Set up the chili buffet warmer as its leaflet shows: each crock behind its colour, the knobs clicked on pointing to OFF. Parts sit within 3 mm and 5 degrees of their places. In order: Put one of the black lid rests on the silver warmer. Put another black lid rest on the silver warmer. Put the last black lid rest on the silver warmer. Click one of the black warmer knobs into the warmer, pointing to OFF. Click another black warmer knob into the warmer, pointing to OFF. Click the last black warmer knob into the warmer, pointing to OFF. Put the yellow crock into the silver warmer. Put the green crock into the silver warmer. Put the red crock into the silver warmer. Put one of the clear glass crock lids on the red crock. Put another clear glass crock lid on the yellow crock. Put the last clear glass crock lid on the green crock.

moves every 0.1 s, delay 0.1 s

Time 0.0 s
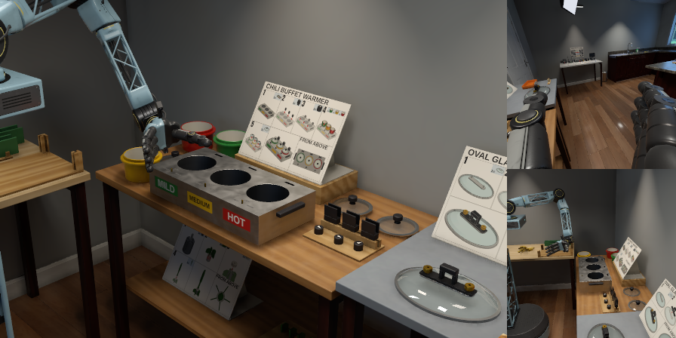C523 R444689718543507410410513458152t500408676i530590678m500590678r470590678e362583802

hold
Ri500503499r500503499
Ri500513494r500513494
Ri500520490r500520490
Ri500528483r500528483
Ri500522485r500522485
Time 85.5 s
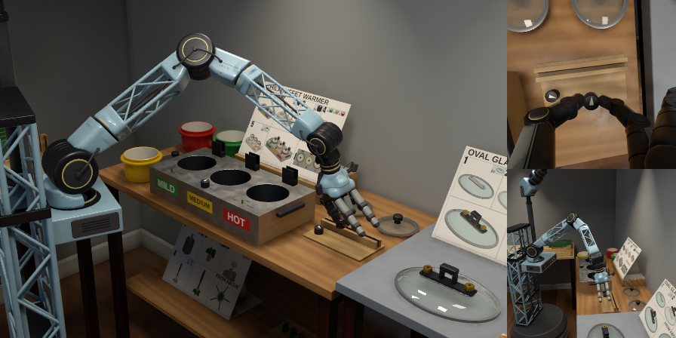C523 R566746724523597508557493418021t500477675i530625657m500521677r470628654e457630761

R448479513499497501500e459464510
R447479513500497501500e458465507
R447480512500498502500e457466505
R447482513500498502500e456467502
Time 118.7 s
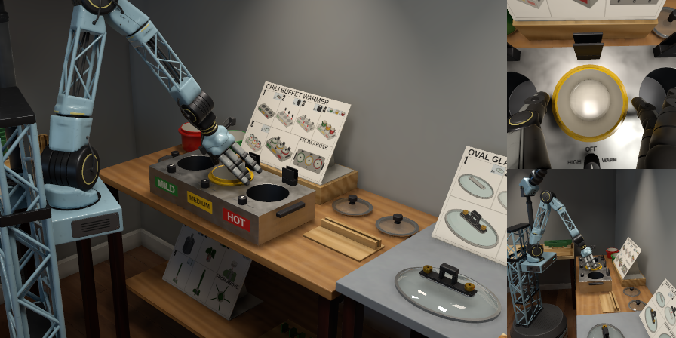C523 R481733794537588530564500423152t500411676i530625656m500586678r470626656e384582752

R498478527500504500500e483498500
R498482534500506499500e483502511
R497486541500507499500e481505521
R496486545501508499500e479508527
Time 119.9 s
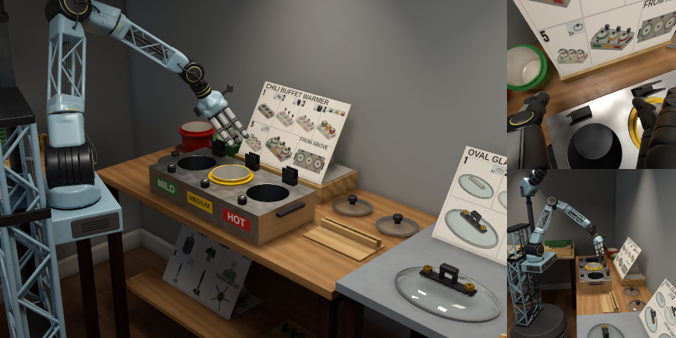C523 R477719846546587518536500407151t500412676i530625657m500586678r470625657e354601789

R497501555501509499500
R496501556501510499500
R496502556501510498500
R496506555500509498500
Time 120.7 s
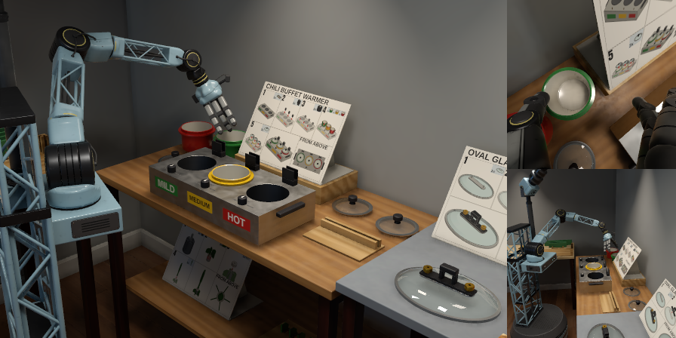C523 R473724891552585504509499400151t500412676i530625657m500586678r470625657e345640821

R499522531501505499500
R500519518
R499514510501501500500
R500507503
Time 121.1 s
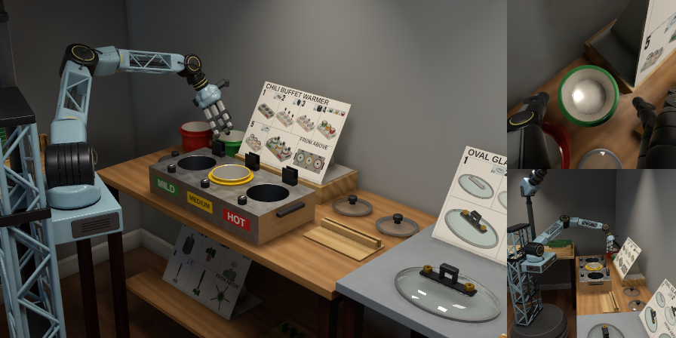C523 R472733904553585500501499400151t500412676i530625657m500586678r470625657e349655829

hold
hold
hold
R503499500500501500500
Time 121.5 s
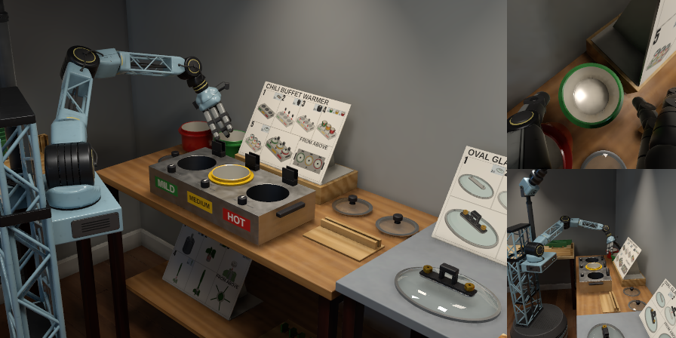C523 R472735905553585500501500400151t500412676i530625657m500586678r470625657e349656829

R505498500500503500500
R510498500500506500500
R511498500500507500500
R510500500500506500500
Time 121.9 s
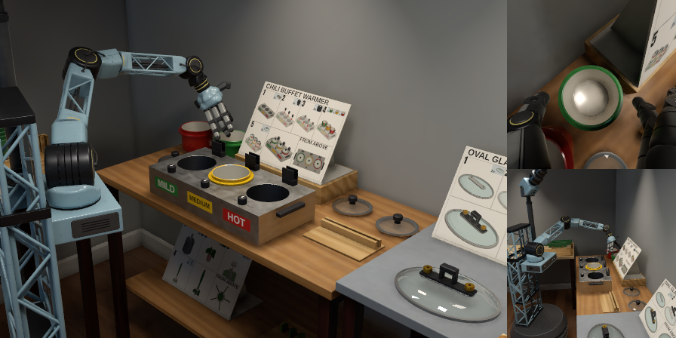C523 R474734905553585498497500400151t500412676i530625657m500586678r470625657e351657830

R507501500500504500500
hold
R501501500
hold
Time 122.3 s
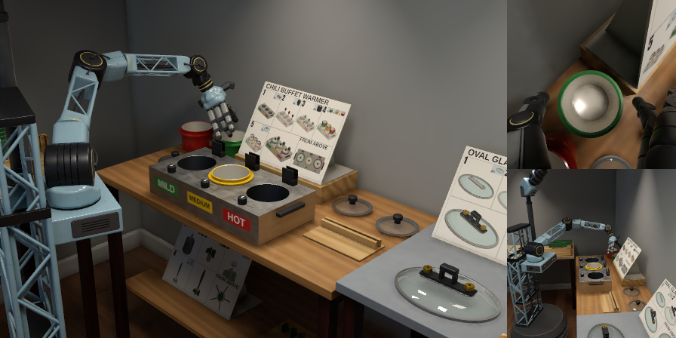C523 R477735905553585495490500400151t500412676i530625657m500586678r470625657e355660831

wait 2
R500507500e498507502
R501515500
R501519500
R500517499
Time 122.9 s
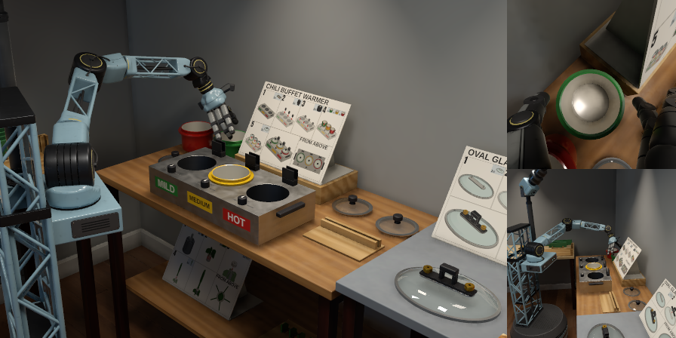C523 R477738905553585495491500400151t500412676i530625657m500586678r470625657e355662832

R500514499
R500511500
R500506500
hold
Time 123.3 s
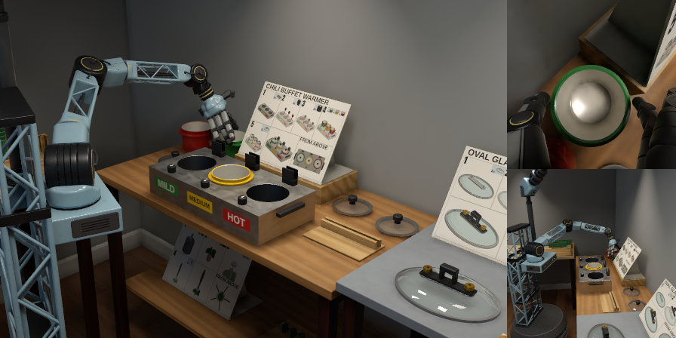C523 R477744905553585495491500400151t500412676i530625657m500586678r470625657e355665833

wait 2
Rt500502500m500499500
Rt500505500m500495500
hold
Rt500504500m500496500
Rm500496500
Rt500503500m500495500
hold
Rt500503500m500495500
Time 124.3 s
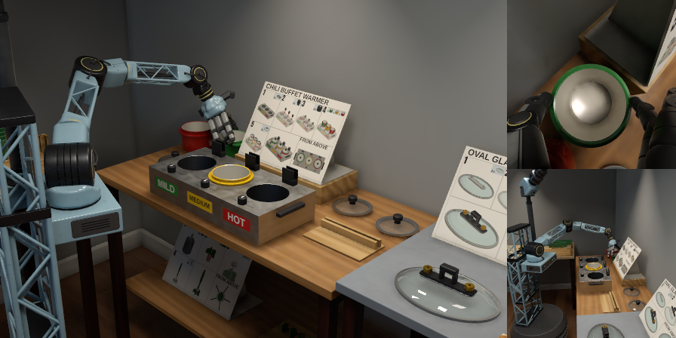C523 R477744905553585495491500400136t500418676i530625657m500578678r470625657e355665833

Rt500503500m500495500
Rt500503500m500499500
Rt500504500
Rt500505501i500499501m500490502r500499501
Rt500518503i500496503m500467502r500496503
Rt500531503i500493506m500447498r500493506
Rt500537503i500492506m500441496r500492506
Rt500538502i500492506m500441495r500492506
Rt500538501i500492506r500492506
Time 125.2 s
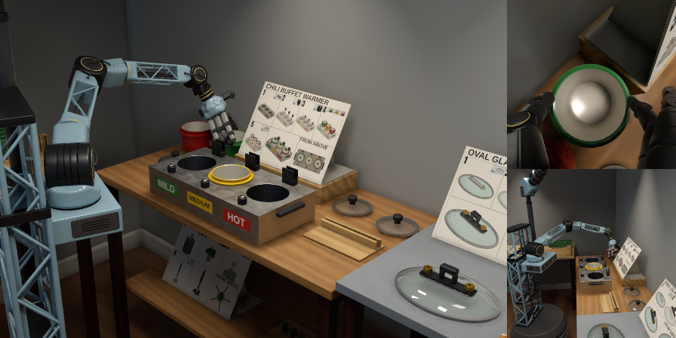C523 R477744905553585495491500400128t500422676i530619662m500574678r470619662e354665833

Ri500492505r500492505
Ri500492505r500492505
Ri500492505r500492505
Ri500492505r500492505
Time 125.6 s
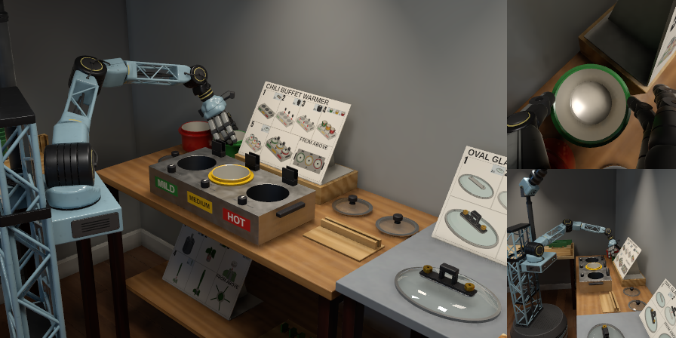C523 R477744905553585495491500400128t500423676i530609669m500574678r470609669e354665833

Ri500492505r500492505
Ri500492504r500492504
hold
hold
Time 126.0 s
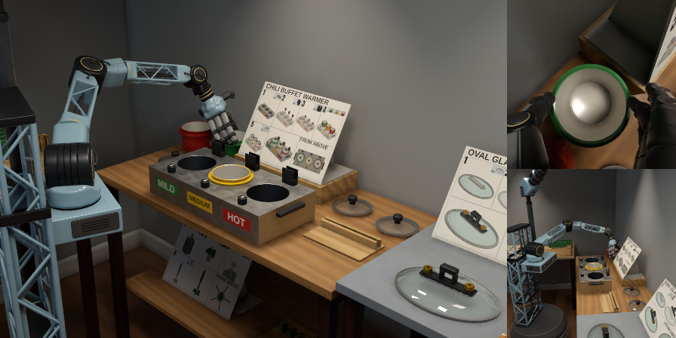C523 R477744905553585495491500400128t500423676i530600674m500574678r470600674e354665833

Ri500497501r500497501
hold
hold
hold
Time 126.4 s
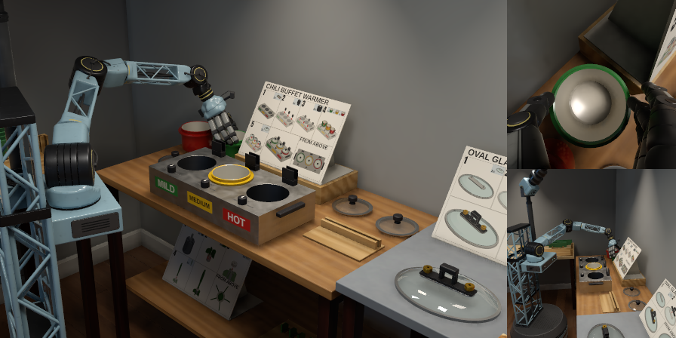C523 R477744905553585495491500400128t500422676i530595676m500574678r470595676e355665833

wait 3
Ri500514493r500514493
Ri500518490r500518490
Ri500518489r500518489
Ri500517488r500517488
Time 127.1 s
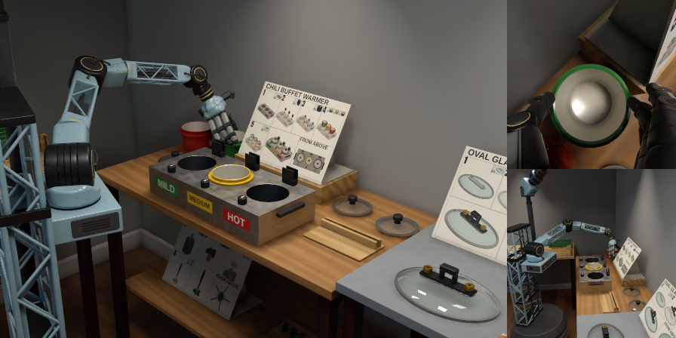C523 R477744905553585495491500400128t500423676i530605671m500574678r470605671e354665833

Ri500514489r500514489
Ri500511491r500511491
hold
hold
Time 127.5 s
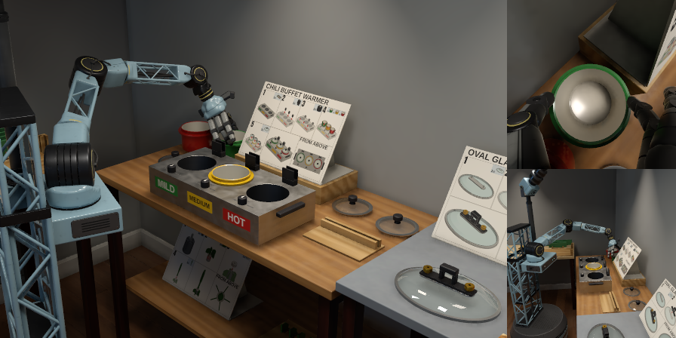C523 R477745905553585495491499400128t500422676i530623658m500574678r470623658e355665833

hold
hold
hold
hold
Re503498500
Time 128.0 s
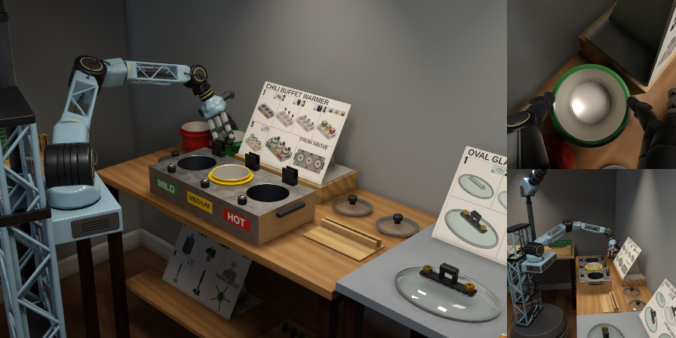C523 R477744905553585495491500400128t500423676i530625656m500574678r470625656e354665833

Re508488497
Re512481495
Re514480494
Re515480494
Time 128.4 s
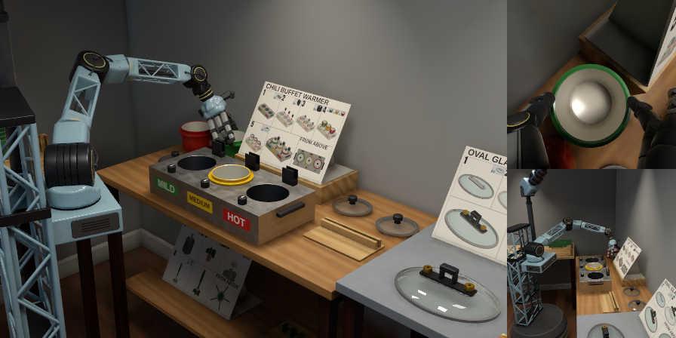C523 R477744905553585495491500400128t500422676i530625656m500574678r470625656e357661832

Re515480493
R500501500e516481493
Re517482493
Re517483493
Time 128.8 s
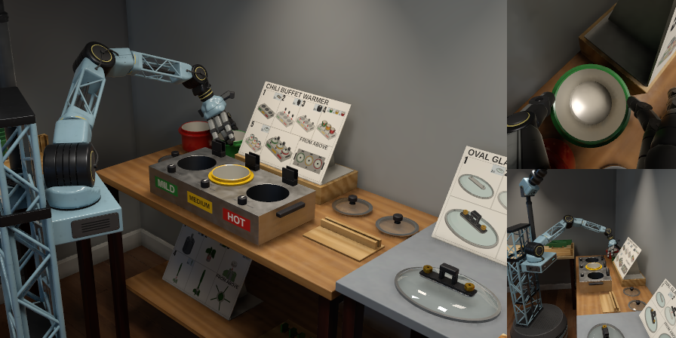C523 R477744905553585495491501400128t500422676i530625656m500574678r470625656e362652829

Re517485493
Re518486493
R500499500e517487493
R499493499e511488494
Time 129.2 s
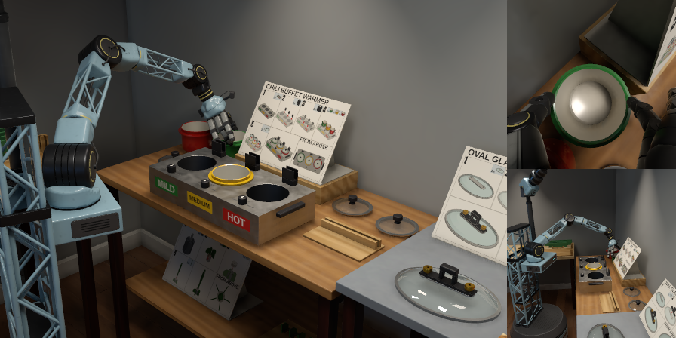C523 R477744905553585495490501400128t500423676i530625656m500574678r470625656e369646826

R498484497
R494471493499498500500
R490462486500496500500
R482457477500495500500
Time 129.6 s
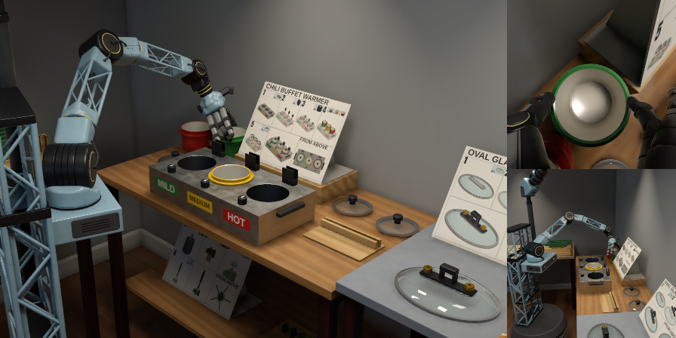C523 R476738903553585496492500400128t500422676i530625656m500574678r470625656e370640823

R477457470500493500500
R474457466499492500500
R475459464499492500500
R476461464499493501500
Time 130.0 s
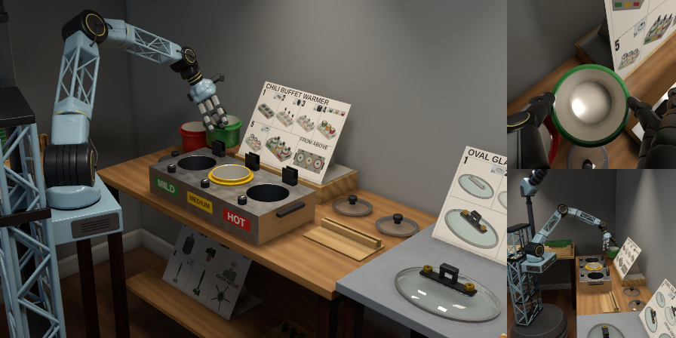C523 R467721891553584502503500400128t500422676i530625656m500574678r470625656e361621810

R477462463500493501500
R478462460500492500500
R479464458499491500500
R481467456499491500500
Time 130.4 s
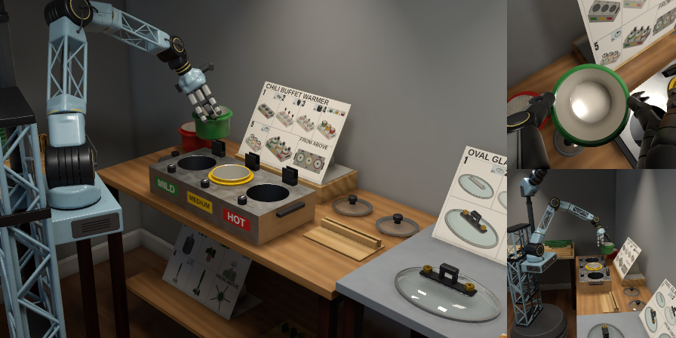C523 R458707876553584508515501401128t500422676i530625656m500574678r470625656e354603791

R483473453499491500500
R486482450499491500500
R487490448499490501500
R491496448499490501500
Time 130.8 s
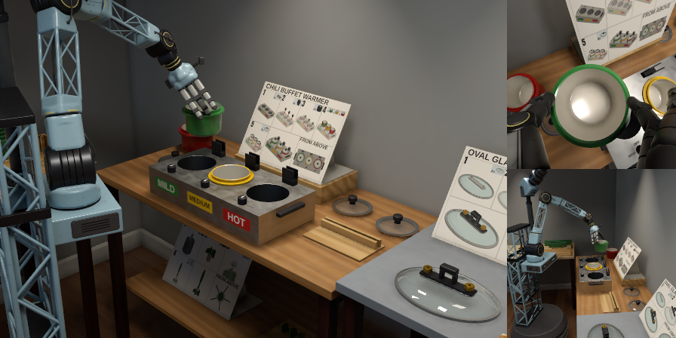C523 R451697857551584515528500404128t500422676i530625656m500574678r470625656e353588767

R493498447500491500500
R494506448500491500500
R495514450499491501500
R497524460499493501500
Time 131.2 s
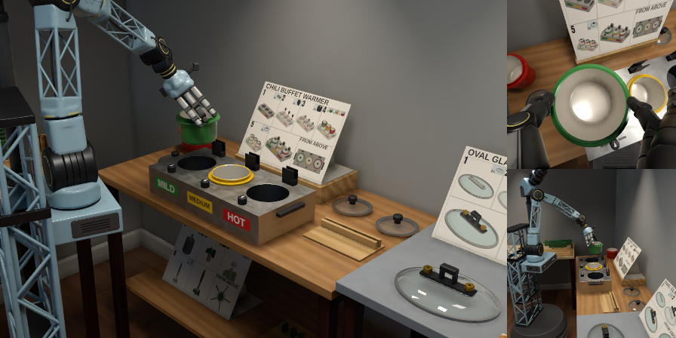C523 R448699837549584523542500409128t500422676i530625656m500574678r470625656e359579743

R498529472499495500500
R498527486
R499519493
R500509497
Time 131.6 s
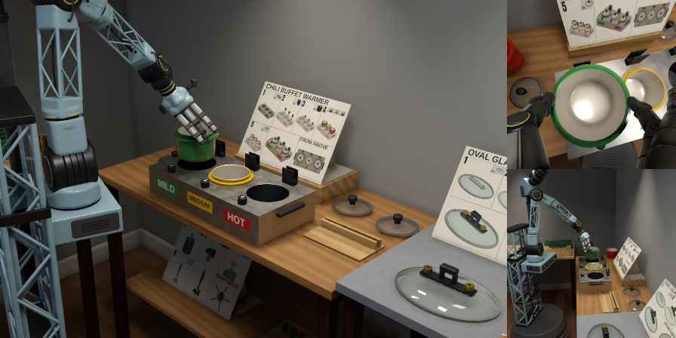C523 R448710827547585525548499412128t500422676i530625656m500574678r470625656e362577737

hold
hold
hold
hold
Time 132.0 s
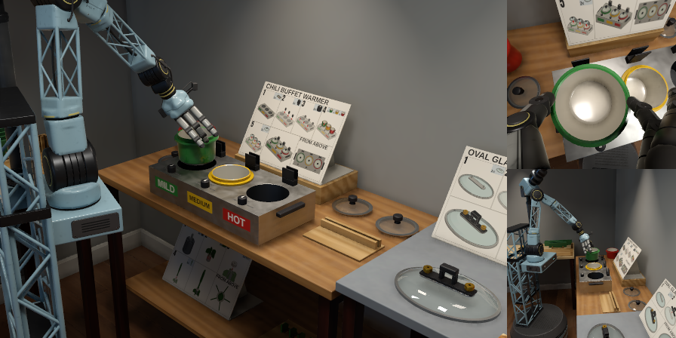C523 R448712826547585525548499412128t500422676i530625656m500574678r470625656e361578740

R500505500501499501500
R500513500501499502500
R501524500500500502500
R500531501
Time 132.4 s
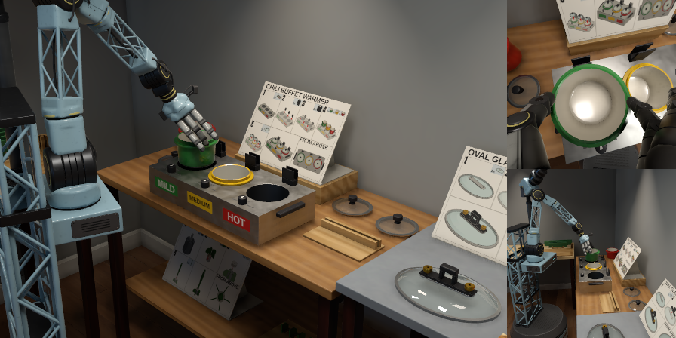C523 R448716826545585525548501412128t500422676i530625656m500574678r470625656e361578742

R499536500
R499535499
R500528498
R500520499
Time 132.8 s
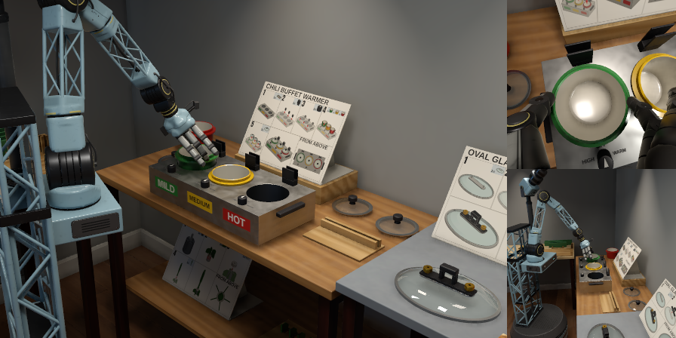C523 R448731827545586525548500412128t500422676i530625656m500574678r470625656e361583757

R499512499
R499506499
R499501500
hold
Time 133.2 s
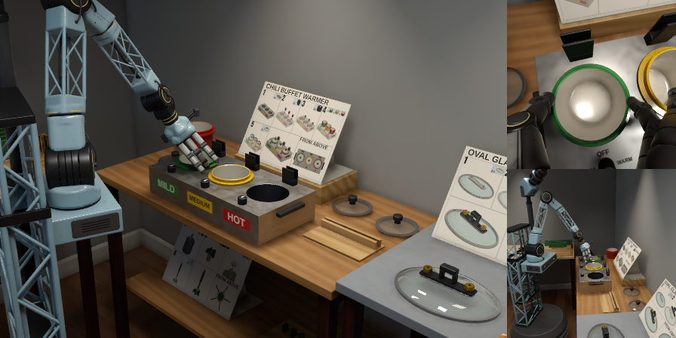C523 R448736827545586525548501412128t500422676i530625656m500574678r470625656e361586764

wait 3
R500499499
hold
hold
Rt500519503m500470502
R500498499t500501500m500500501
Rt500499500m500501500
hold
Rt500499500m500499500
Rm500500501
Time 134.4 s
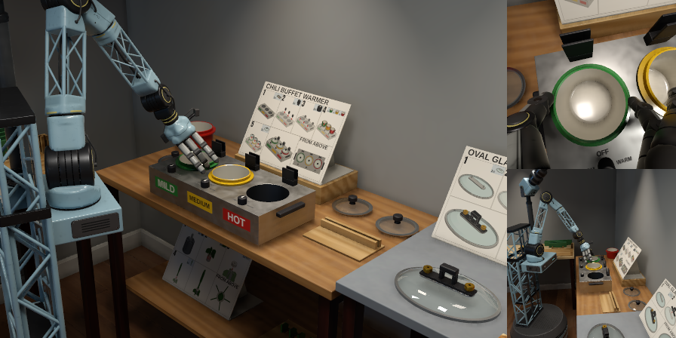C523 R448736826545586525548501412133t500420676i530625656m500576678r470625656e361586764

Rt500495500m500504500
R500496500t500492500m500509500
R500491500t500492500i500500501m500509500r500499501
R500483505500499500500t500496500
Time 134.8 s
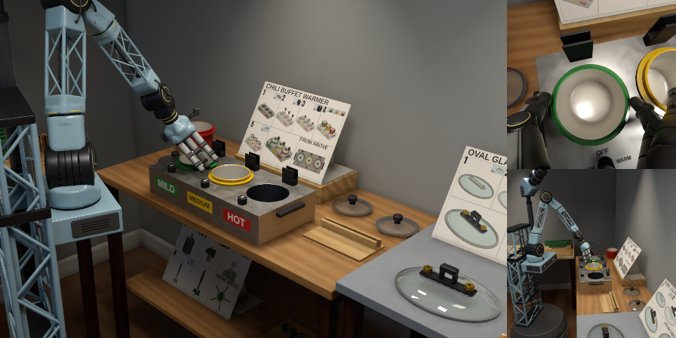C523 R448735826545586525548501412145t500414676i530625656m500583678r470625656e361585763

R499475514500497500500m500501500
R499473528500495500500i500499501
R498478542500493500500
R498484551500491500500e515502507
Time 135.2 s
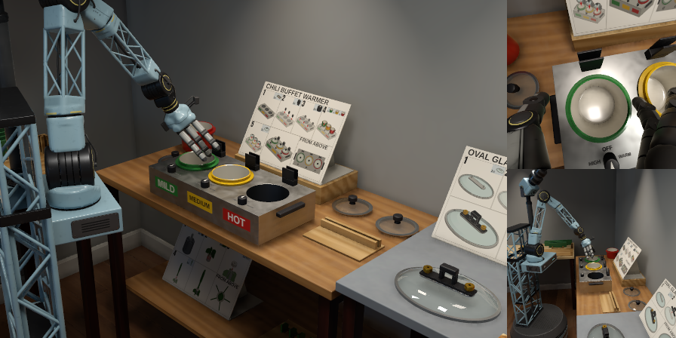C523 R448726834544586527552501415151t500412676i530625657m500586678r470625657e362583757

R498487554500490500500e517504511
R498487553501490500500e517505513
R497489554501490500500e516507517
R497493556501490499500e516509520
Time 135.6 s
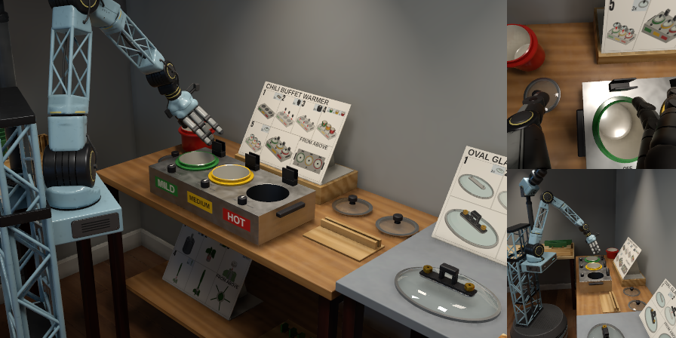C523 R447721856540586532563500422151t500412676i530625657m500586678r470625657e368584761

R497497556501489499500e517512523
R497502555501489500500
R497505555501490500500
R498509554501490500500
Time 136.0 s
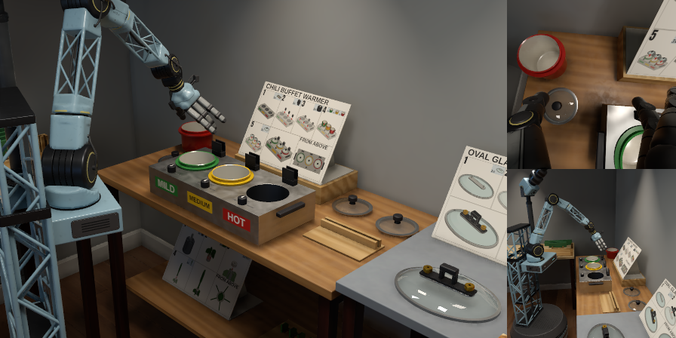C523 R445720879535586538574500432151t500412676i530625657m500586678r470625657e374589771

R497510555501490500500
R498511554502490500500
R497511554502490500500
R497512554501490500500
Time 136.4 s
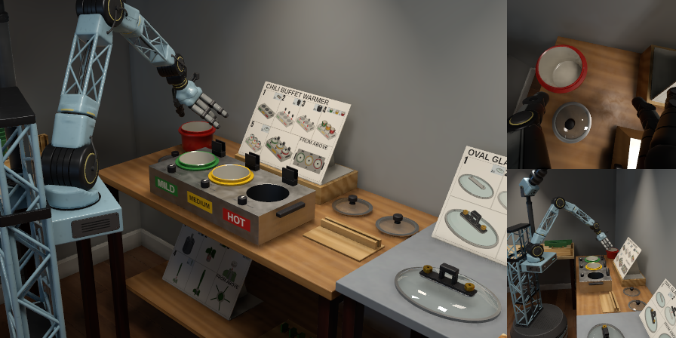C523 R444724901530586542582500443151t500412676i530625657m500586678r470625657e381598783

R498512555501490500500
R498513551502490500500
R499515543502492500500
R499515531501494499500
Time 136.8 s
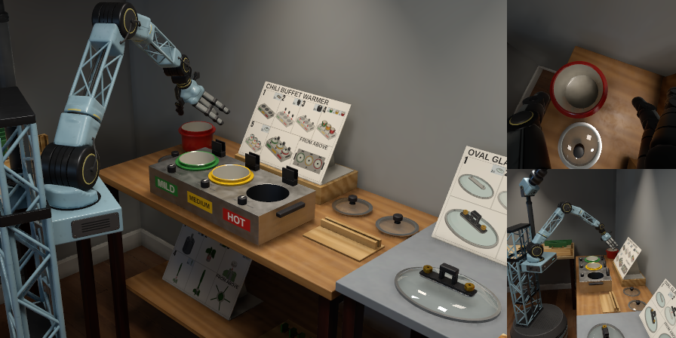C523 R443729922524585546589500454151t500412676i530625657m500586678r470625657e390609795

R499516518501496499500
R498512508
R500506501
hold
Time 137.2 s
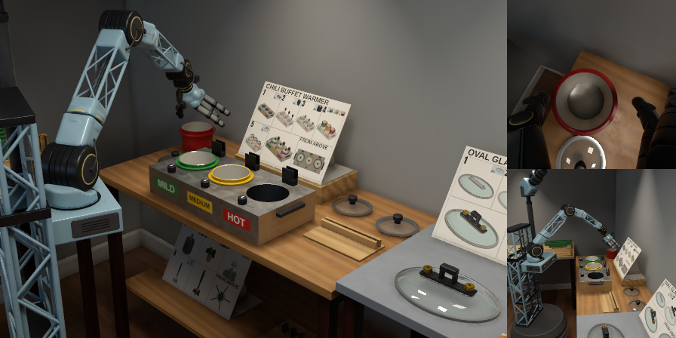C523 R442735929522585548591499458151t500412676i530625657m500586678r470625657e393616802

hold
R495507504
R491515507
R491520507
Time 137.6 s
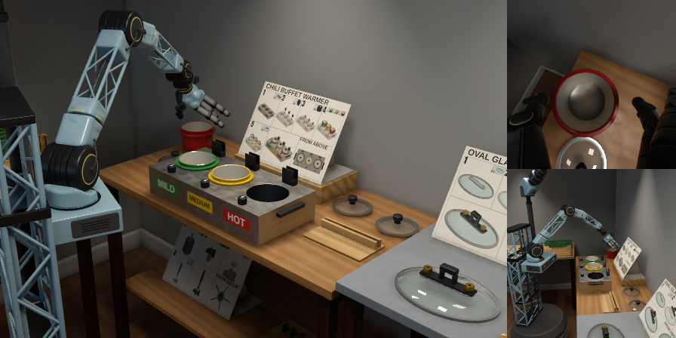C523 R441736930522585548591500459151t500412676i530625657m500586678r470625657e393617802

R496517503e503508507
R500513500e505506504
R501510499e503504503
R500507499
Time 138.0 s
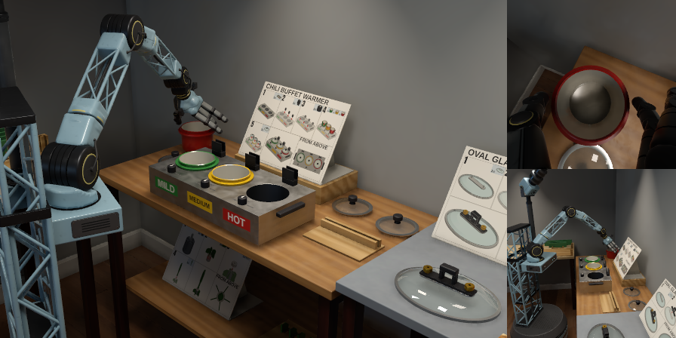C523 R440743932522585548591499458151t500412676i530625657m500586678r470625657e393620806

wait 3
Rt500502500m500499500
Rt500505500m500495500
Rt500505500
Rt500504500m500496500
R500500500t500504500m500496500
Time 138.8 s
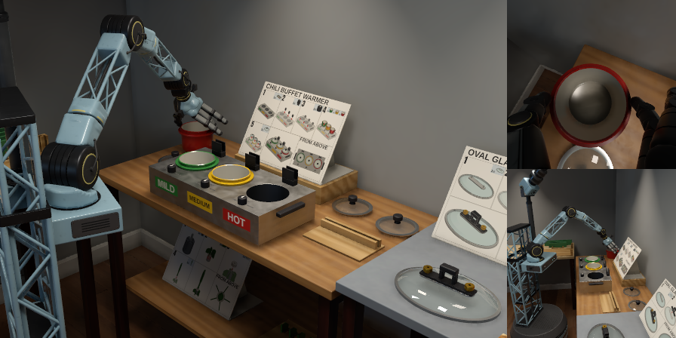C523 R440744931522585548591500458141t500416676i530625657m500581678r470625657e393621806

Rm500496500
Rt500503500m500496500
Rt500504500m500501500
Rt500504500m500501500
Rt500504500
Rt500504500
Rt500505502i500499501m500490502r500499501
Rt500519504i500494505m500468504r500495505
Rt500533503i500493506m500447500r500493506
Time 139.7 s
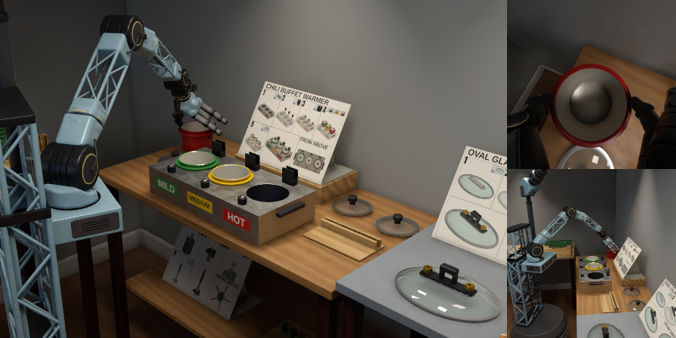C523 R439744932522585548591500458134t500421676i530624657m500578678r470624657e393621806

Rt500538503i500493506m500443498r500493506
Rt500539502i500492506m500443497r500492506
Ri500492506r500492506
R500501500500500500500i500492506r500492506
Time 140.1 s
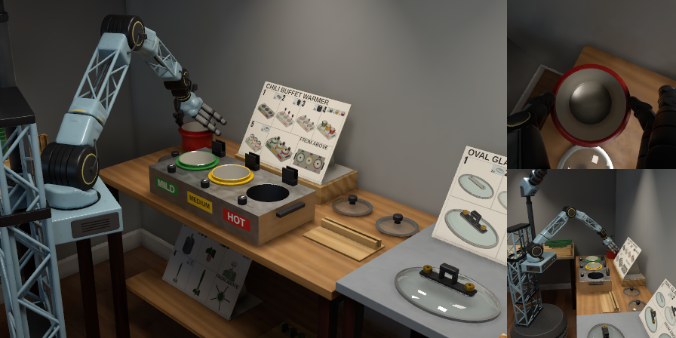C523 R440744931522585548591500459130t500422676i530615665m500575679r470615665e393621806

Rt500538501i500492505r500492505
Ri500492505r500492505
hold
Ri500494504r500493504
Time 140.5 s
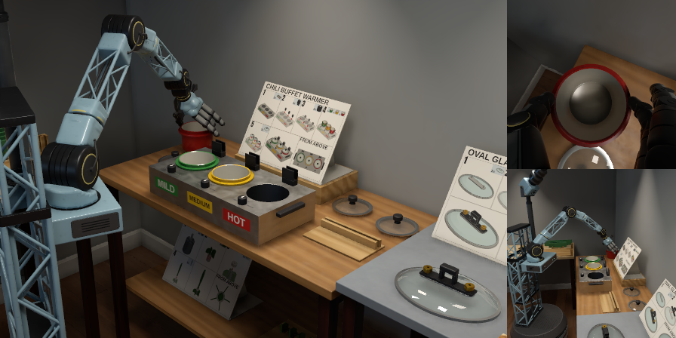C523 R440744931522585548591500459130t500422676i530605671m500576679r470606671e394621806

hold
hold
Ri500500499r500497501
hold
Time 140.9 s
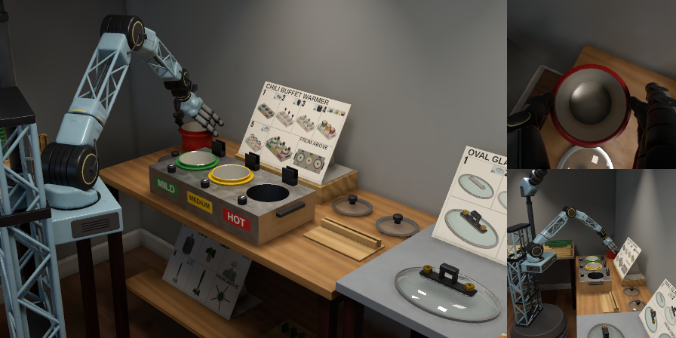C523 R440744932522585548591500459130t500422676i530601674m500576679r470600674e393621806

Ri500501499r500497501
Ri500496502r500496501
hold
hold
